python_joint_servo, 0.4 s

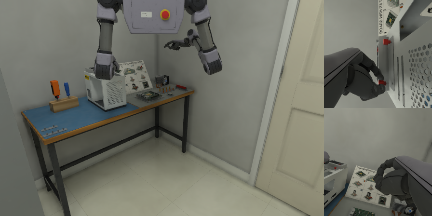R joints -7 21 136 62 -65 -6, 418 -141 1166, 13 60 -79, 75 46 47, 0, tips 33 78 95, 26 110 121, 5 40 64, -11 38 58, -27 36 55. L joints -15 8 105 -51 -41 11, 437 421 1036, 23 76 -61, -97 11 -22, 0, tips 15 -36 124, 21 -58 126, 5 -44 67, -12 -42 59, -27 -39 54. Torso joints 637. Base. Camera -1118 45 1353, 92 -8 -38, -8 -100 1
right.servo_j([-0.121, 0.368, 2.378, 1.087, -1.140, -0.106])
right.gripper.move(0.000)
right.move_thumb(0.033, 0.078, 0.095)
right.move_index(0.026, 0.110, 0.121)
right.move_middle(0.005, 0.040, 0.064)
right.move_ring(-0.011, 0.038, 0.058)
right.move_little(-0.027, 0.036, 0.055)
left.servo_j([-0.266, 0.133, 1.831, -0.892, -0.724, 0.197])
left.gripper.move(0.000)
left.move_thumb(0.015, -0.036, 0.124)
left.move_index(0.021, -0.058, 0.126)
left.move_middle(0.005, -0.044, 0.067)
left.move_ring(-0.012, -0.042, 0.059)
left.move_little(-0.027, -0.039, 0.054)
torso.move(0.637)
base.move(0.000, 0.000, 0.000)

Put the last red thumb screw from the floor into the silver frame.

right.servo_j([-0.121, 0.367, 2.378, 1.087, -1.140, -0.105])
right.move_little(-0.027, 0.035, 0.055)
left.servo_j([-0.268, 0.141, 1.806, -0.916, -0.704, 0.243])
left.move_thumb(0.016, -0.041, 0.123)
left.move_index(0.020, -0.054, 0.124)
left.move_middle(0.005, -0.043, 0.067)
left.move_little(-0.028, -0.039, 0.053)
